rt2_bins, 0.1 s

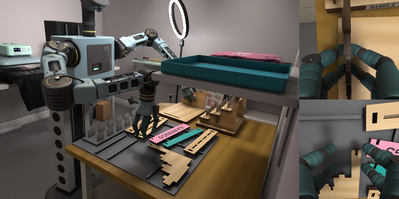R 460 -172 84, 0 0 -100, 17 99 0, 39, tips 18 -28 131, 19 28 131, -19 28 131, -19 -28 131. L 519 406 64, 51 -12 -85, -27 -96 -3, 0, tips 19 6 130, 19 -8 131, -19 -7 131, -19 7 130. Base. Camera 772 -860 470, -38 87 -31, 91 41 5

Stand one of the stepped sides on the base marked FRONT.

0 128 128 128 128 128 128 164 128 128 128 128 128 128 128 128 128 128 128 128 128 128 126 128 129 128 255 128 128 128 128 128 128 128 128 128 128 128 128 128 128 128
